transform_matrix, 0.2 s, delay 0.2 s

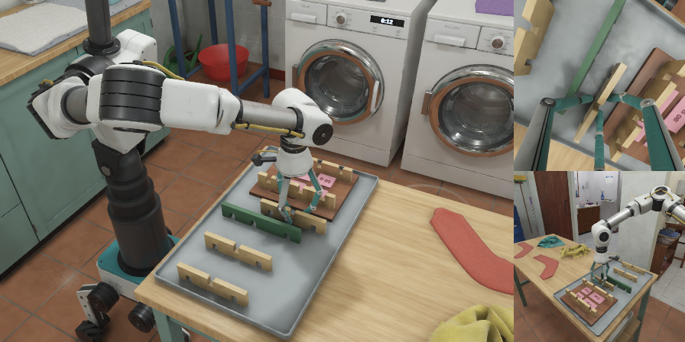R 552 -27 27, 0 0 -100, 3 100 0, 29, tips 0 -21 200, 18 10 199, -18 11 199. Base. Camera 902 -824 857, -38 68 -62, 89 46 -4
matrix: -0.999 0.033 -0.001 0.552 0.033 0.999 -0.003 -0.027 0.000 -0.003 -1.000 0.027; gripper: 0.029; thumb: 0.000 -0.021 0.200; index: 0.018 0.010 0.199; middle: -0.018 0.011 0.199
base: 0.000 0.000 0.000

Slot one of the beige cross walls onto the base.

matrix: -0.999 0.033 -0.001 0.552 0.033 0.999 -0.003 -0.027 0.001 -0.003 -1.000 0.024; gripper: 0.014; thumb: 0.000 -0.012 0.200; index: 0.011 0.006 0.200; middle: -0.012 0.007 0.199
